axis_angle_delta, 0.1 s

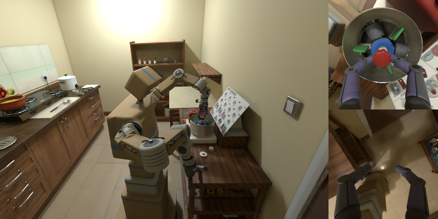R 397 -340 143, 31 -14 -94, -42 -91 0, 57, tips 0 -37 146, 0 37 146. L 455 293 196, -1 0 -100, 69 72 -1, 32, tips 0 22 145, 0 -27 146. Base. Camera 337 -877 822, -16 89 -43, 99 16 -4

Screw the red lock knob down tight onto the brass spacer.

right position: 0.0 0.0 0.0; rotation: -0.95 0.31 -0.03 0.1; gripper: 5.7; thumb: 0.0 -0.1 0.0; index: 0.0 0.0 0.0
left position: 0.2 -0.1 0.0; rotation: -0.01 -0.01 -1.00 28.5; gripper: 1.8; thumb: 0.0 -2.5 -1.1; index: 0.0 3.9 -1.8
base: 0.0 0.0 0.0
